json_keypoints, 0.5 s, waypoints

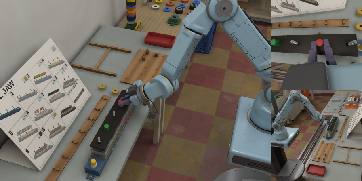R 608 204 102, 80 15 -59, 17 -98 -1, 16. Base. Camera 238 1088 1003, 25 -71 -66, -94 -33 0
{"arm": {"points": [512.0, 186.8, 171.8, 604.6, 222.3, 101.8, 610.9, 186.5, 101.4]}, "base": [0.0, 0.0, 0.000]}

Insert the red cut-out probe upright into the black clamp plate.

{"arm": {"points": [511.7, 186.7, 169.6, 602.9, 229.6, 99.7, 611.9, 179.0, 99.2]}, "base": [0.1, 0.2, 0.000]}
